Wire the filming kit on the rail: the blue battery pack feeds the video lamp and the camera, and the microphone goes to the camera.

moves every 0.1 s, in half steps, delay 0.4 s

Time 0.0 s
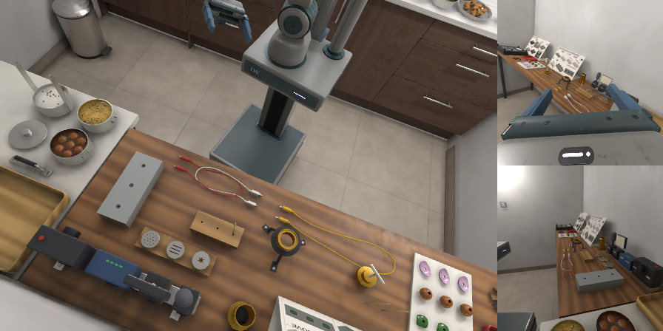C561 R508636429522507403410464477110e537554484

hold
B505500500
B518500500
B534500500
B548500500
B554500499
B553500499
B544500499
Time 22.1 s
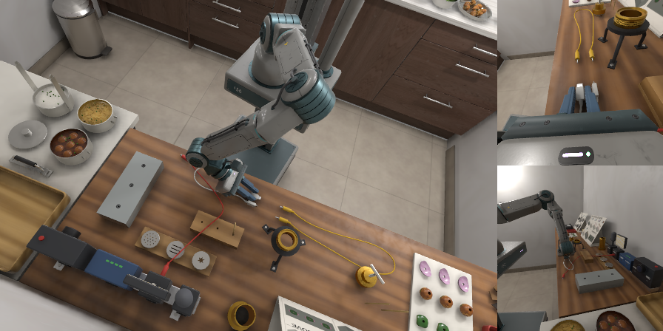C561 R537713338577557470463500407018e551615359

R499512497
R499510497
hold
R499508497500502500492
R499508497500502500492
R499510497501500503492
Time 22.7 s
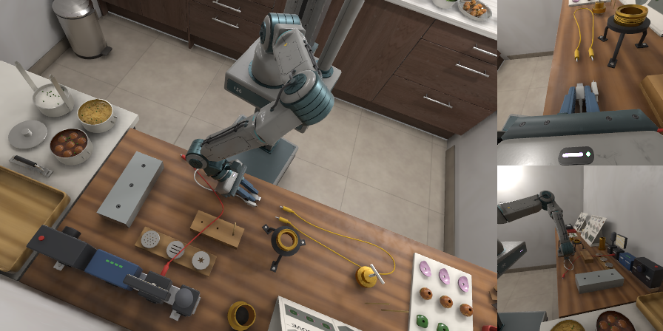C561 R536714338577556470463500407017e551616359

R499510497501500503500
hold
hold
R494486494501506503500e507488504
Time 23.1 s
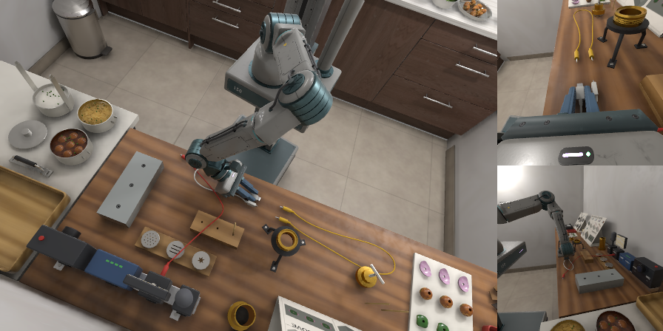C561 R536714338577555469463500407016e550616359

R485460489501512503500e509466511
R472426482500520500500e503440522
R456412479500528500500e495430528
R440424470500534500500e486442525
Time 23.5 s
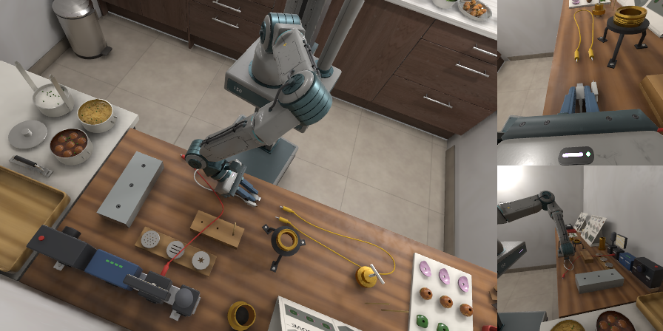C561 R536714338578555469463500407016e550616358

R428448463500538500500e477462518
R419474458500540500500e470486509
R413490458500540500500e468498502
R413496458500540500500e468504500
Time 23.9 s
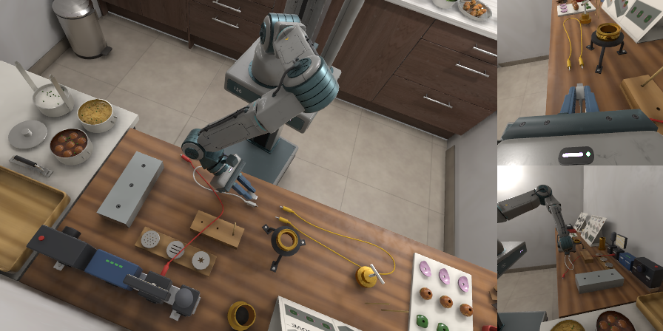C561 R531702334572556460451500413016e551606362

R413498458500542500500e471504499
R413500458500542500500e473506499
R411500458499540502500e477506499
R410500460499540502500e477508499
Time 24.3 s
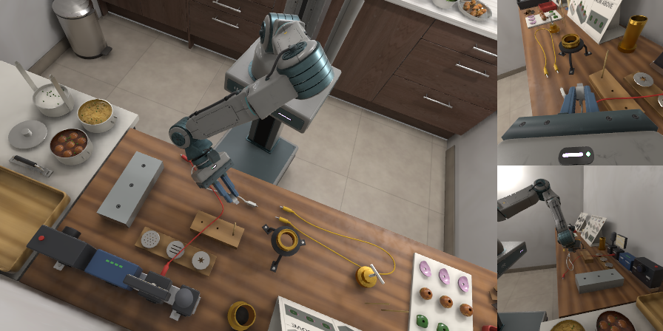C561 R517695327561556444432500427016e545601365

R409498462500542500500e482508498
R411500462500542500500e484508499
R411500462500540500500e486510498
R411500462499540502500e486512498
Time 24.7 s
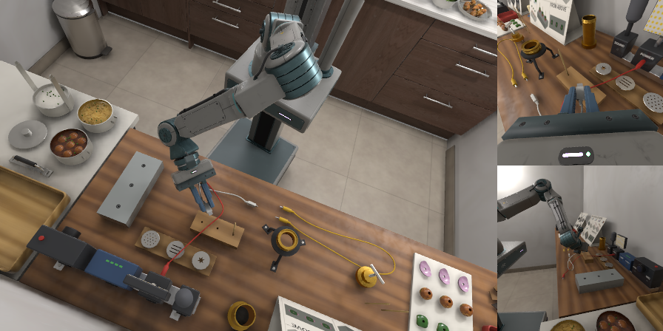C561 R499694319543556429414501449016e539603364

R409500464499542502500e489512496
R409500464500542500500e491514495
R411500462502540501500e489516494
R411502464502540501500e489520494
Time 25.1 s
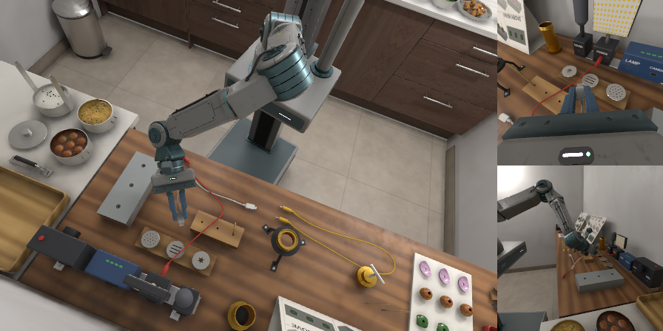C561 R479694309519556419402501478016e535604364

R412504467499540502500e488524492
R420520469499538502500e487534489
R434538472499532502500e484546486
R458548480e485550487
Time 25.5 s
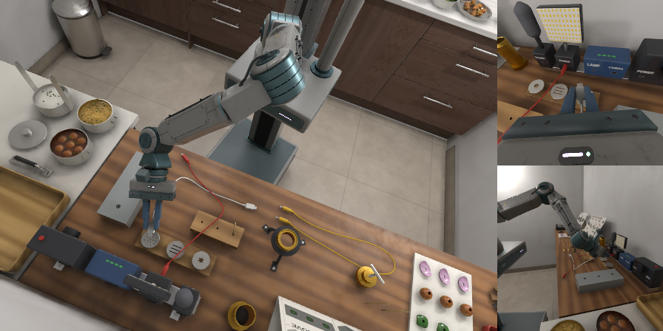C561 R460694302495556418400501506016e532607363

R483544488502506501500
R497530495
hold
hold
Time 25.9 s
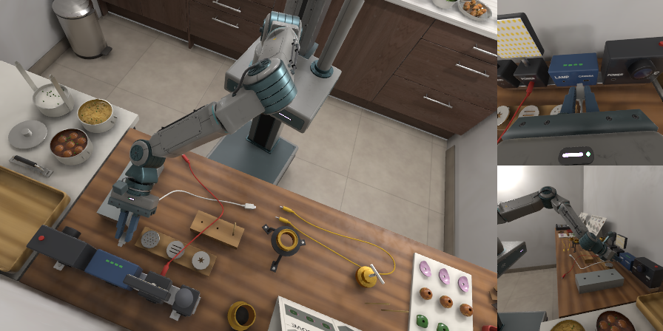C561 R444698295474556421405501532016e529614361

hold
hold
R501500498
R499496497
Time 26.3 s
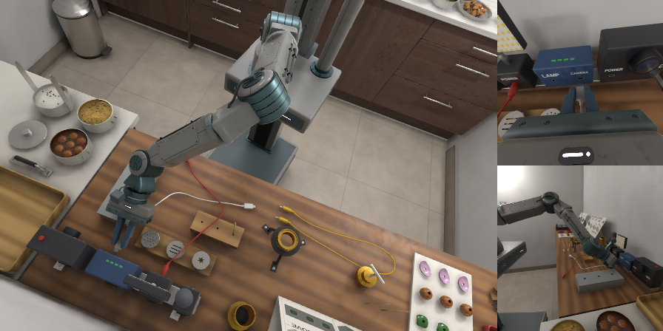C561 R442704294472557422406500534016e527619360

R496494494
R494492494
R494494492
R497498491
R497500491
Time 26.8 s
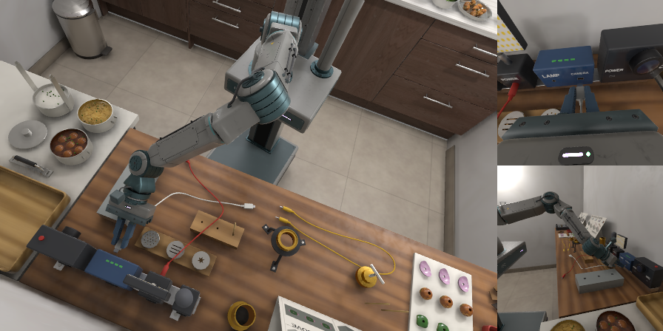C561 R442704293472557423406500534016e527619360

R497500491
R495498490
R496500488
R496500486
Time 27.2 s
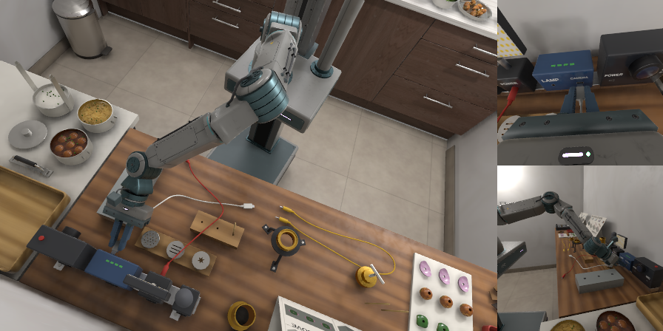C561 R441703292472557423406500534016e526619360

R495500484497500501500
R494500481
R494500481
R494500481
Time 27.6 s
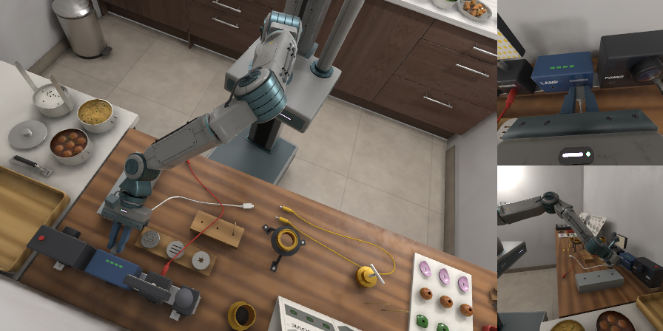C561 R440703290472557423406500534016e525620360

R501500498500500500500
hold
hold
hold
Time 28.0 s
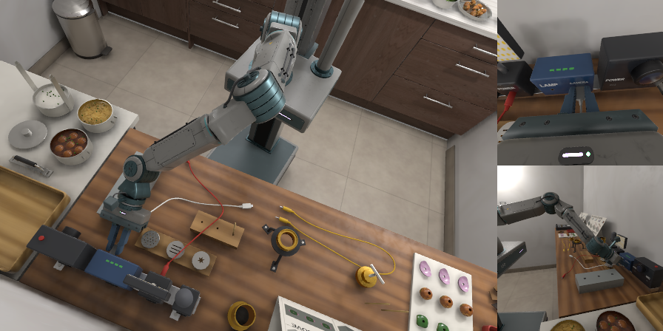C561 R439703289472557423406500534016e525620360

hold
hold
R503500499497500501500
R504500501
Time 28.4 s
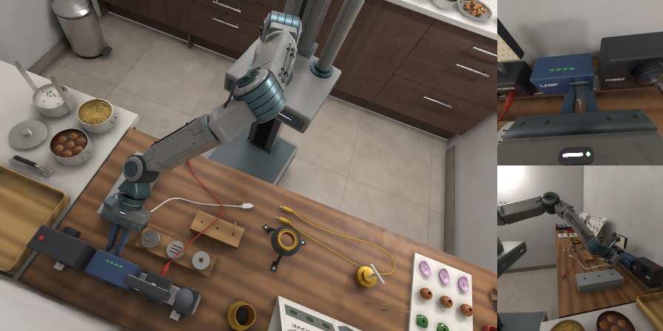C561 R439703289472557423406500534016e525620360

R503498503
hold
hold
R500498500500500500500
hold
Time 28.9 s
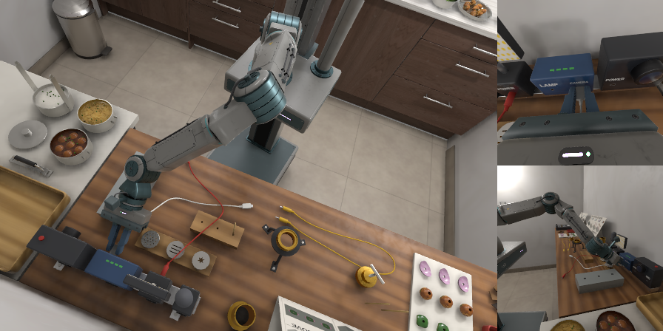C561 R439703289471556422406500535016e525620360

hold
hold
R502498501500500500511
hold
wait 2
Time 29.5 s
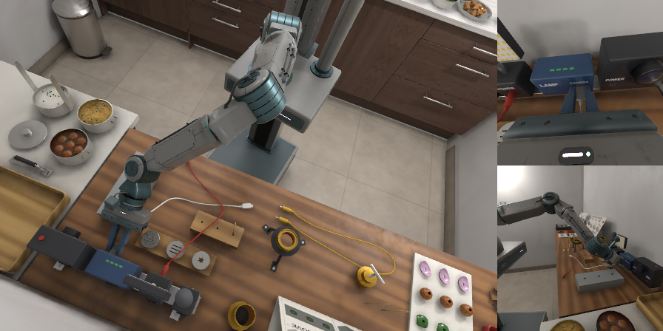C561 R439703289471556423406500535016e525620360

R501494504
R507474517
R515450532
R521430551500506500500e537430516
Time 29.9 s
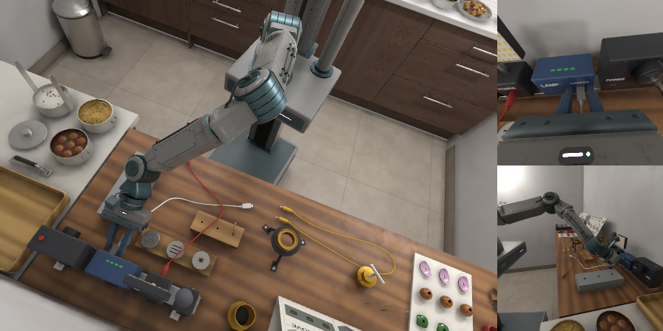C561 R440702289471556423406500535027e525620360

R522434560501516498505e551430517
R527460559501528498500e563444513
R525488557501536498500e568468506
R522504554500540500500e571484500
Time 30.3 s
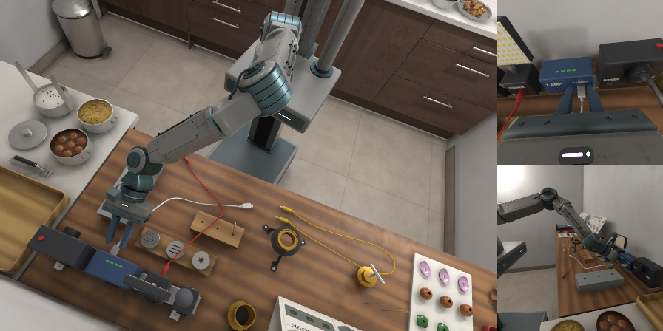C561 R442696294471556423406500535027e527615361

R520508553500542500500e574494499
R522508554502542501500e574502499
R522510554503540499500e582518493
R522510554503540499500e589532492
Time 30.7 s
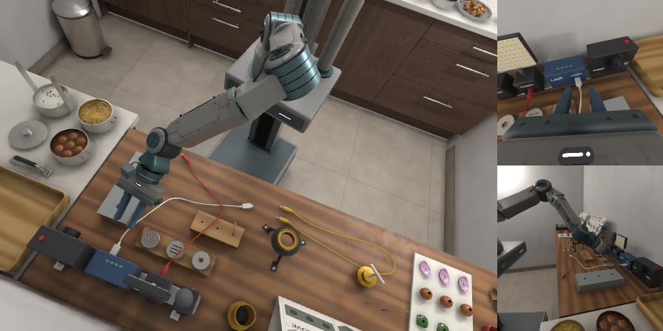C561 R446688306456556430415501553032e539603364

R522508554500542500500e590540494
R524508554500542500500e585538499
R524506554500540500500e575532504
R524506554502540501500e563522508
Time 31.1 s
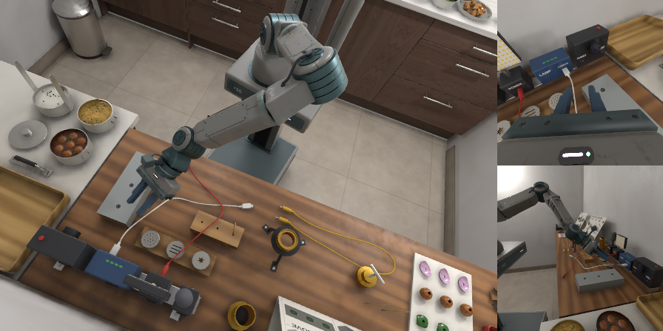C561 R451690317439557445434501575032e554603364

R524508556502540501500e549512510
R526504555500540500500e538498513
R526506555501540498500
R529508554503542499500
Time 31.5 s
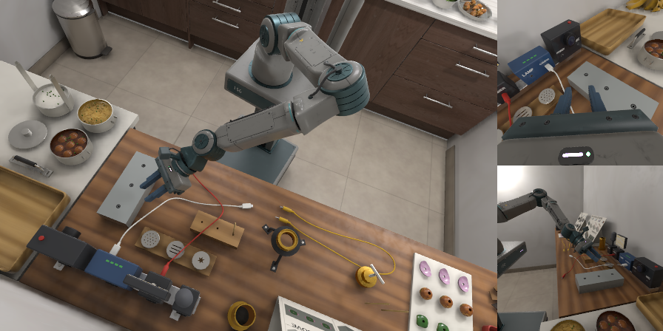C561 R455691326427557462454501589032e571610363

R529508554503542499500e496466513
R529510554502540501500e483460513
R526512555500540500500e469456511
R528516556500540500500e462462506
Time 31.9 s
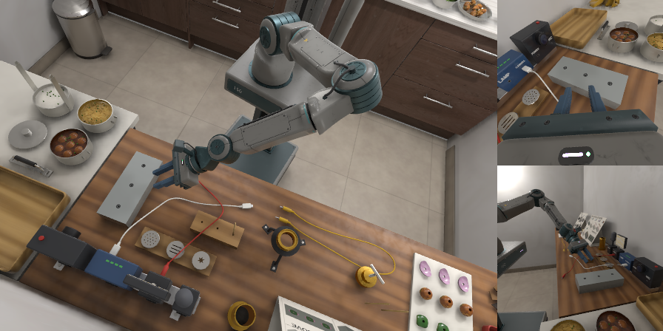C561 R461692339419557487485501599032e579611366

R530522554501540498500e454466504
R531528552501540498500e452476499
R530536554501540498500e454492493
R531544552500540500500e454504487
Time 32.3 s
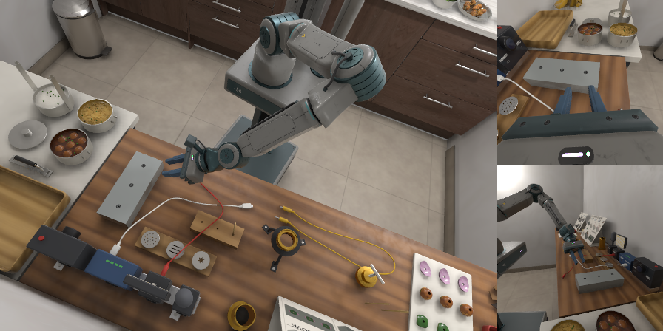C561 R467694350419557511514501599032e577603369

R530548550502538501500e459514484
R524540542501530498500e465516484
R518530529501522498500e476510490
Re485504495
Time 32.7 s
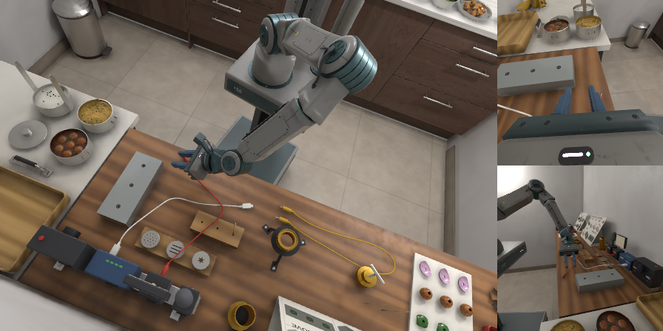C561 R473701361425557533541501591032e569599368

R503506505
hold
hold
R500500500500500500495
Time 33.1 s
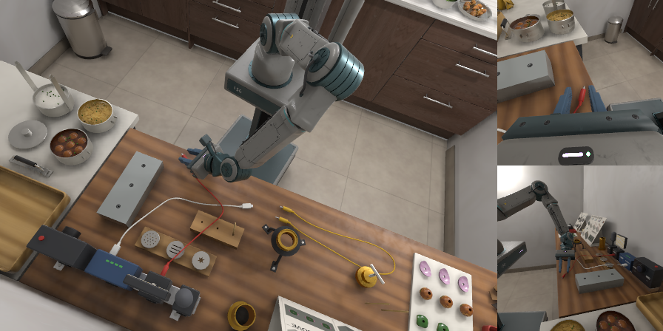C561 R478708369433557547558501582032e562601366

R497504501
R495508503
R492510504
R495510503
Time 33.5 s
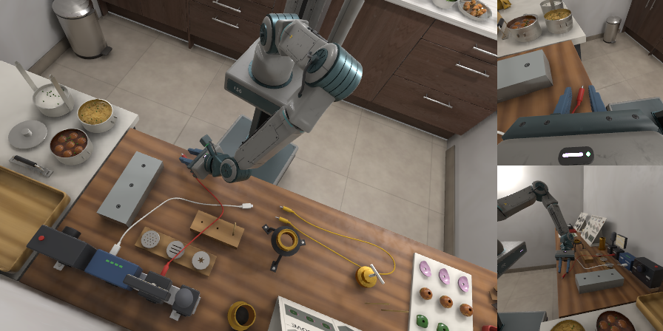C561 R478709369433557547558500582032e561602365

R497510501
R497510501
R497510501
R500510500
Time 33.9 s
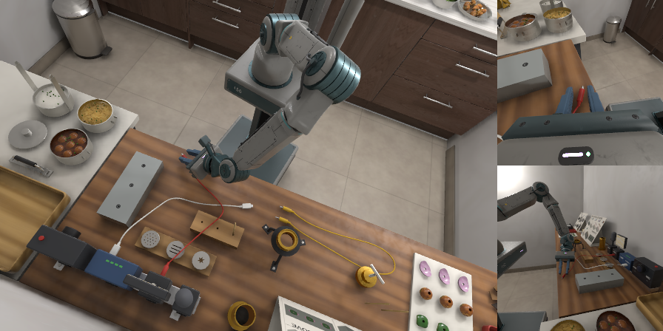C561 R477710369433557547558500582027e561603365

R500508500
R500508500
R500506500
R500508500
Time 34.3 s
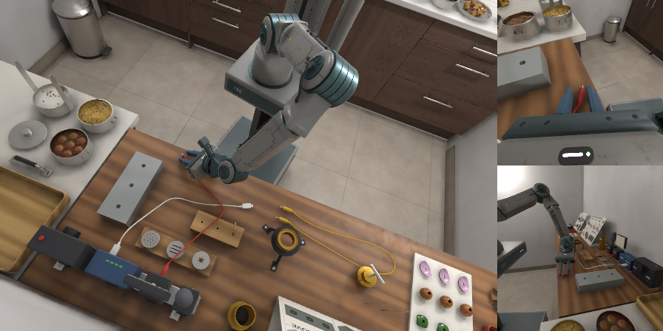C561 R476712370433557547558500582027e560605364

R500508500
R500500500
hold
hold
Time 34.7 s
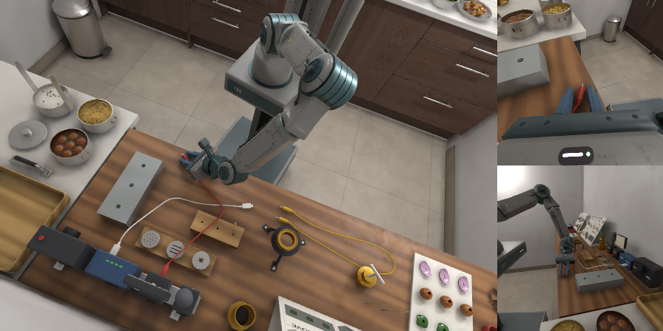C561 R476714370433557547558500582027e560606363

hold
hold
hold
R500500500500500500486
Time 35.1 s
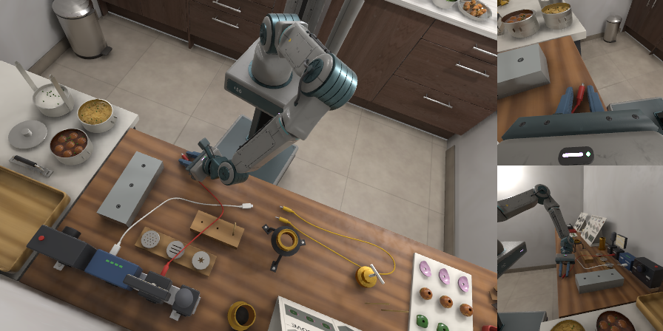C561 R476714370433557547558500582027e560606363

hold
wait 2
R500500500500502500493
R500500500500502500493
R500500500501500498494
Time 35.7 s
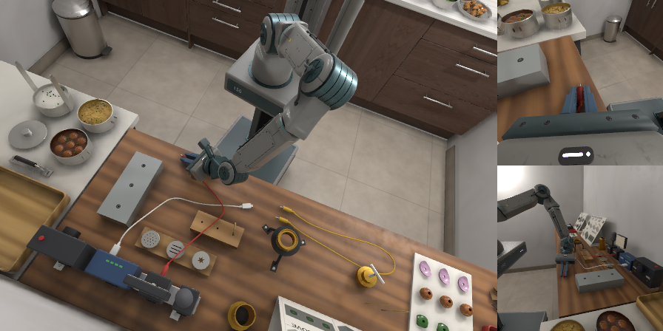C561 R476714370433557547558500582013e560606363

R499500502501500498494
R499500502500500500494
hold
hold
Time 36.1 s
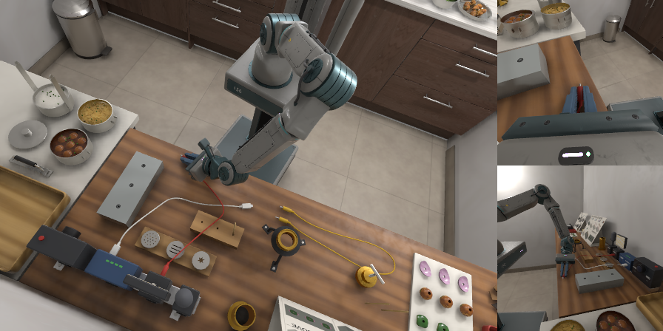C561 R476714370433557548558500581012e560606363

hold
hold
R496492492500490500500
R490484484500480500500
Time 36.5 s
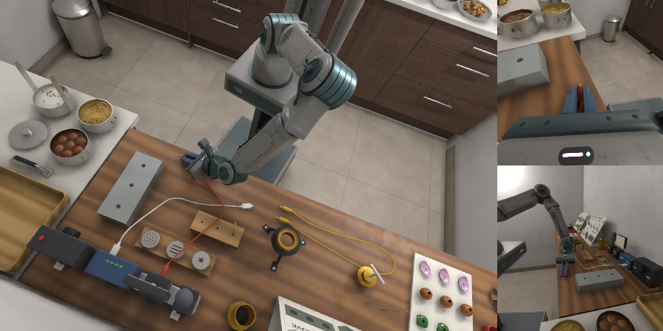C561 R476714370434558548558500581011e560606363

R487474475500470500500
R485468470500464500500
R484466465498462499500
R484464465500460500500
R483466463500460500500
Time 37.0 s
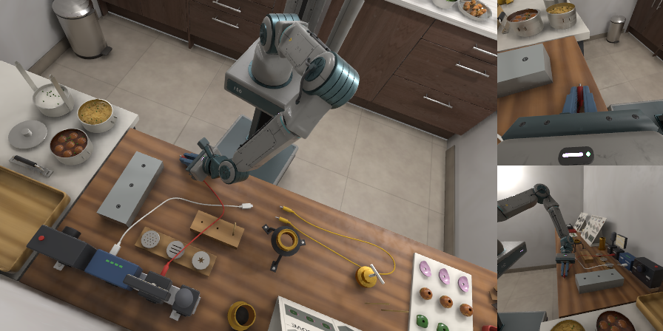C561 R476712368431557543553500585011e562605364

R483468461499460502500
R482472458497460501500
R484474459500460500500
R483476455500460500500
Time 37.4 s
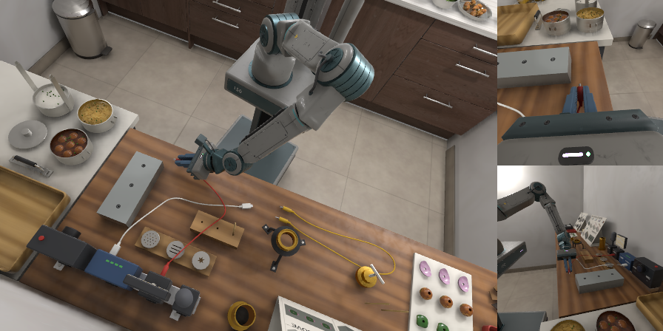C561 R472705362422558524529500596011e569602367

R484478453500460500500e586628495
R486478447499460502500
R485480444497460501500
R485484438498460499500
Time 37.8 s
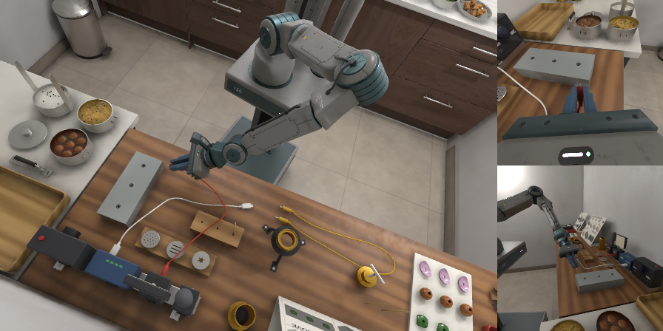C561 R469700354418558503504500600011e582608368

R484490434498458499500
R483494431497458501500
R481496429499460502500e464566482
R484498427500460500500
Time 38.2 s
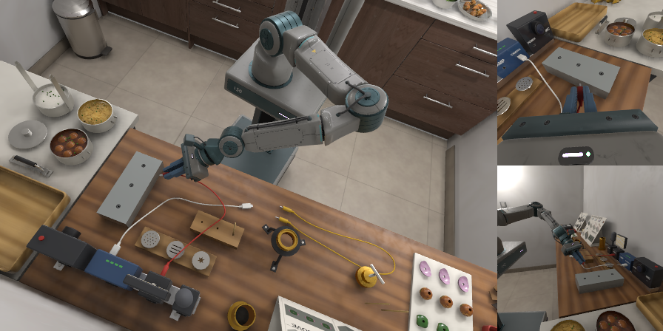C561 R466695343421558478473500596011e595633367

R484500427498460499500
R484500427498460499500e442530479
R484500427498460499500e435524479
R484498427498460499500e431518479
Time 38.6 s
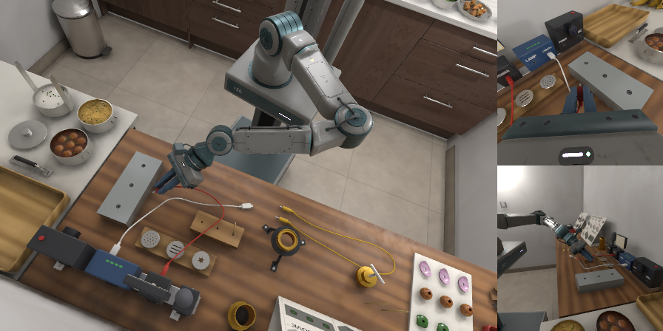C561 R463693328431557457447500585011e591647364

R483500429498460499500e427510480
R484502427498460499500e428508482
R483510429498462499500e425512486
R485530436498468499500
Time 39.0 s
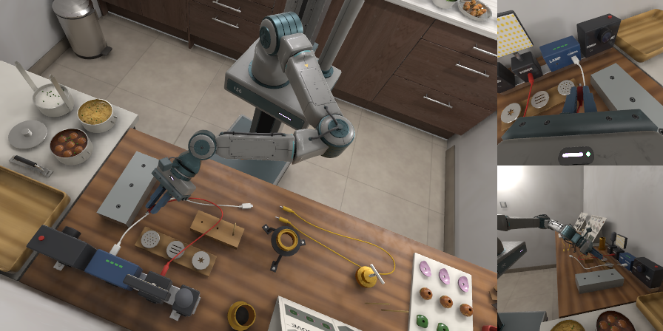C561 R461693313446558439425500566012e580653360

R486548447500478500500e441512493
R487546458498488499500e458492494
R487530468e470488496
R491512482
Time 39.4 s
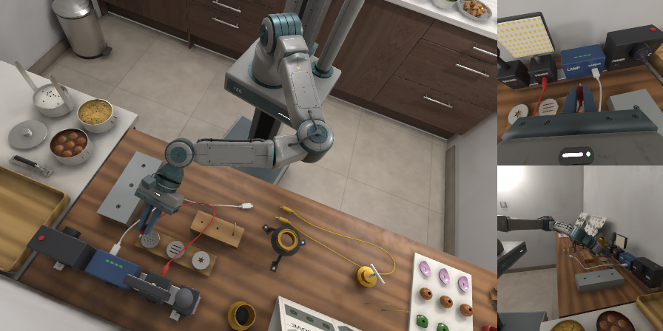C561 R458694299465558426410500543012e565656356

hold
R500502500
hold
hold
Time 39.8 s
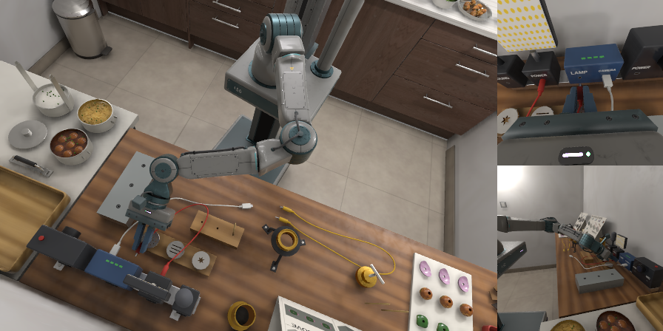C561 R456702290474558423405500533012e556656355

R499500496
R499500491
R497500489
R497500489
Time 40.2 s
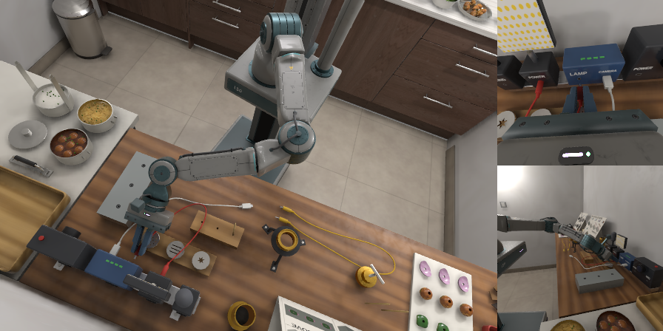C561 R455703289473558423406501533012e555656355

R495500490
R495500490
R495498490
R496500488
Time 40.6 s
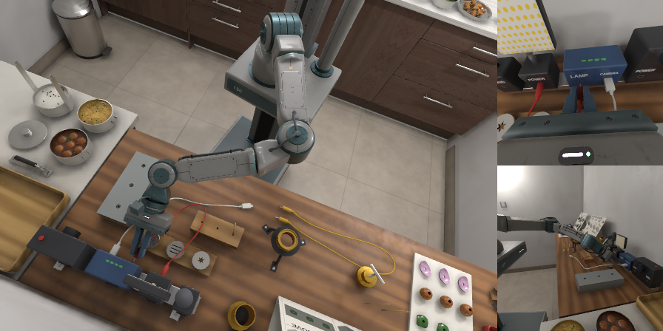C561 R455703287473558423406501533012e555656355

R496500486
R495500484499500502500
R495500484
R494500481e496506501
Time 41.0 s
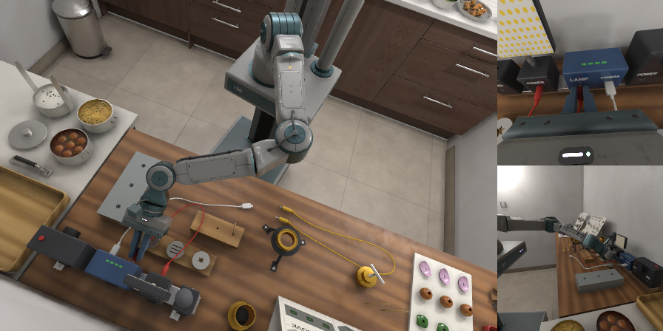C561 R454703285473558423406501533012e553655355

R494500479e494506500
R495500484e494504500
R501500498
R501500498497500501500
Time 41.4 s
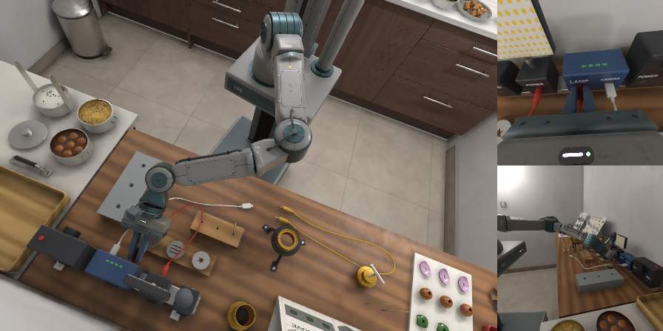C561 R454703284473558423406500533011e552655355

hold
hold
hold
hold
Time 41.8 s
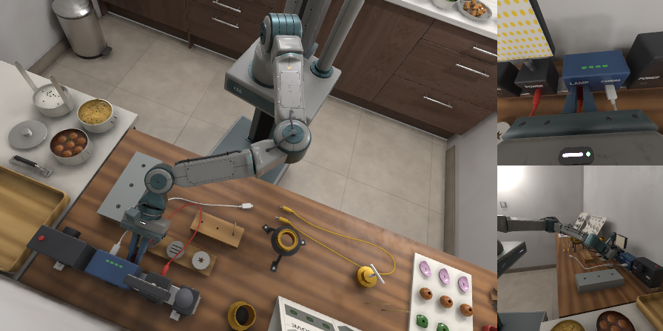C561 R453703283473558423406500533011e552655355

R502500501
R501500503
R503500503
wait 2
R500500500500500500500
